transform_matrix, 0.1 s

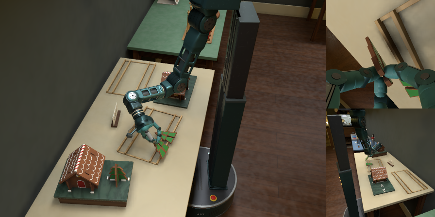R 283 328 104, -52 19 -83, 10 -96 -28, 6, tips 0 -10 149, 12 7 150, -9 5 149. Base. Camera 211 1376 1284, 3 -74 -68, -100 -4 0
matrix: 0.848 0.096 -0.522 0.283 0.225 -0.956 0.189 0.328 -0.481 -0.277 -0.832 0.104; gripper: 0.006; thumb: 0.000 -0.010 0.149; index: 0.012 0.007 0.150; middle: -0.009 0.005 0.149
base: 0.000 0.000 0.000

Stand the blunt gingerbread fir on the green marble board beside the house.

matrix: 0.893 0.122 -0.434 0.276 0.206 -0.967 0.152 0.331 -0.401 -0.225 -0.888 0.121; gripper: 0.000; thumb: 0.000 -0.007 0.148; index: 0.003 0.002 0.146; middle: -0.003 0.002 0.146
